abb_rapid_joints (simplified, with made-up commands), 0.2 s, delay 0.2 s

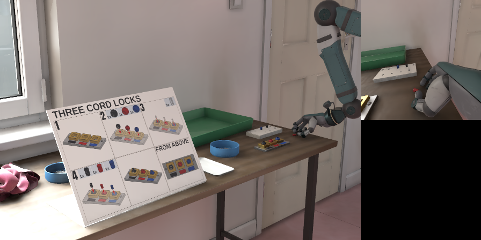R joints 21 64 141 -84 60, 448 -110 2, 68 30 -67, 43 -90 3, 8, tips 17 31 106, 18 63 108, 7 44 74. Torso joints 605. Base. Camera 551 1752 563, 18 -95 -27, -98 -18 0
MoveAbsJ [21.0,63.8,141.4,-84.2,59.8], v10, fine, tool0;
g_MoveTo 7.7;
Set_thumb [17.3,30.8,106.4];
Set_index [18.0,63.2,107.9];
Set_middle [6.7,43.7,73.9];
Set_torso [604.8];
Set_base [0.0,0.0,0.0];

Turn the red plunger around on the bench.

MoveAbsJ [20.9,57.4,143.5,-77.0,47.9], v150, fine, tool0;
g_MoveTo 8.2;
Set_thumb [17.5,30.1,106.4];
Set_index [18.0,63.2,107.8];
Set_middle [6.6,43.7,73.2];
